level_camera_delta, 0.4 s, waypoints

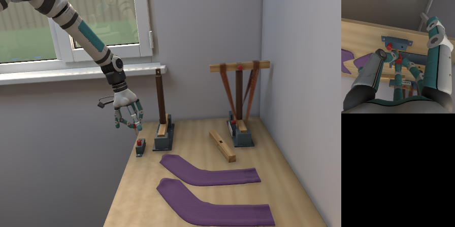R -191 448 1098, 22 97 -8, 75 -11 66, 12, tips 0 -12 145, 91 -29 145, 8 12 145, -8 12 145, -97 -31 142. Base. Camera 563, -3 35 93, 100 8 0

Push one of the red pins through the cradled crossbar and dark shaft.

R486506513456459490497t500526480i499500500m484479483r515479482l497499497 B500500500
